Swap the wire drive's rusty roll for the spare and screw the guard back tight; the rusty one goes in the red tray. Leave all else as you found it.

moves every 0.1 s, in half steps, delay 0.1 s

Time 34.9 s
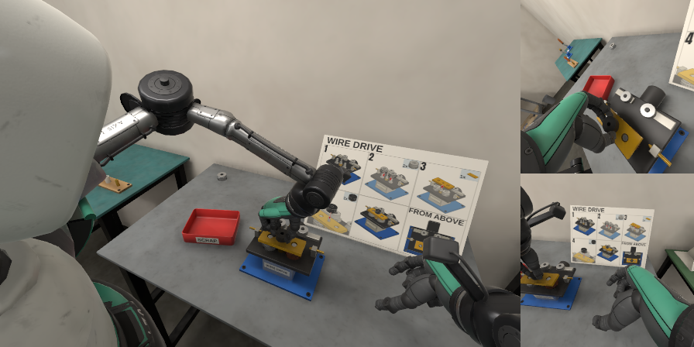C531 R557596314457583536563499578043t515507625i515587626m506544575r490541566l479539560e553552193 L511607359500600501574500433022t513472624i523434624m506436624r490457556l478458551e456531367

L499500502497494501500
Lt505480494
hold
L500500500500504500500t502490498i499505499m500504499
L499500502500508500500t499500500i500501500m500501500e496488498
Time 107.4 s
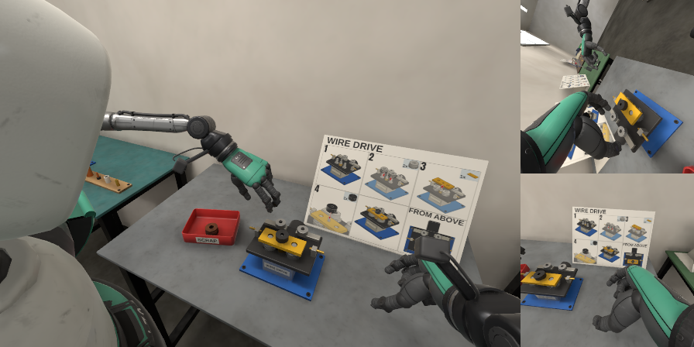C531 R555595314458583536562498578043t515507624i515586626m506544574r490541566l479539560e553552193 L496591370528594520422511561062t515492624i524415626m506415625r490460566l479461560e385543377

L448474535520482477500
L452476533519484478500
L462480527517486482500
L474488518510490490500
L489496508505496496500
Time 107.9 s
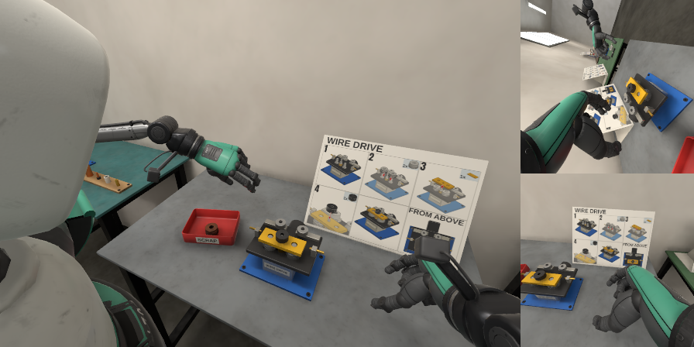C531 R555595314458583536562498578043t515507624i515586626m506544574r490541566l479539560e553552193 L485585379541583538417518552062t515492624i524415626m506415625r490460566l479461560e365552365

hold
hold
hold
hold
hold
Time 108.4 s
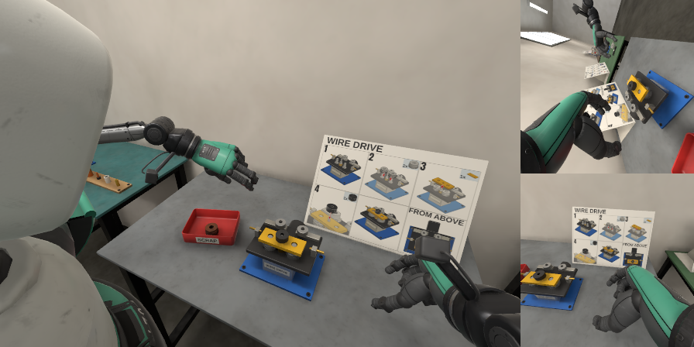C531 R555595314458583536562498578043t515507624i515586626m506544574r490541566l479539560e553552193 L485585379542582539416518552062t515492624i524415626m506415625r490460566l479461560e363553363

hold
hold
hold
hold
hold
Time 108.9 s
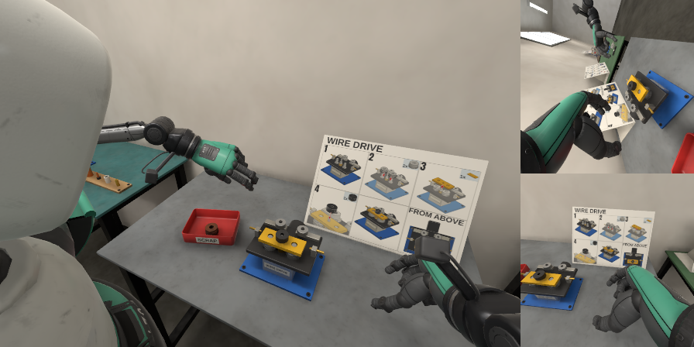C531 R555595314458583536562498578043t515507624i515586626m506544574r490541566l479539560e553552193 L485585379542582539416518552062t515492624i524415626m506415625r490460566l479461560e363553363

done
